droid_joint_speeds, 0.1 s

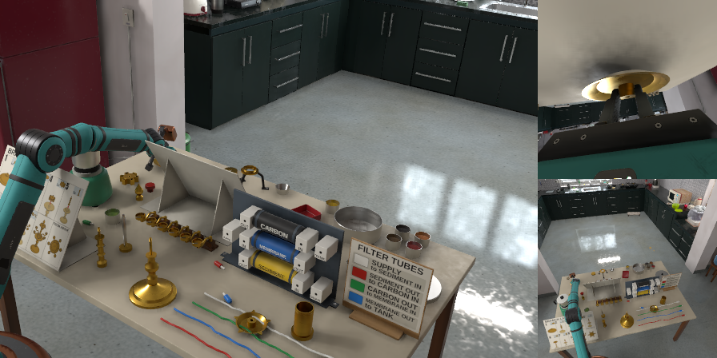R joints -25 33 79 25 25 -33, 998 473 37, 57 46 -69, -63 78 0, 25. Base. Camera -71 -1615 1173, 54 70 -46, 81 -59 5

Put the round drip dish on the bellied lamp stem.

[-0.01, -0.26, 0.01, -0.83, 0.27, 0.90, 1.00, 0.000, 0.000, 0.00]
